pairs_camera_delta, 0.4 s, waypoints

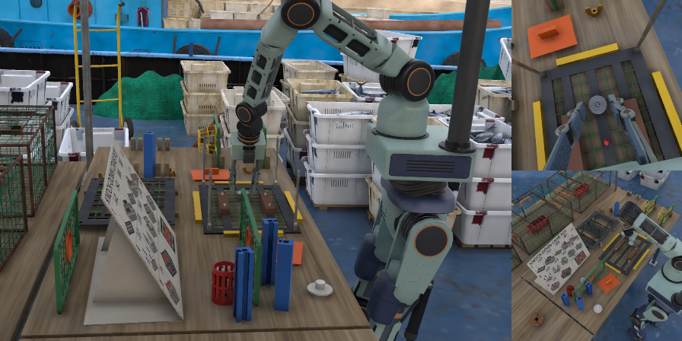R -37 43 1931, -9 75 66, 99 0 14, 49. Base. Camera 681, 4 -95 -31

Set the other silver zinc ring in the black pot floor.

position x=+1 y=-12 z=-91 rotation rx=-3.1 ry=-16.9 rz=-14.3 grip=+2
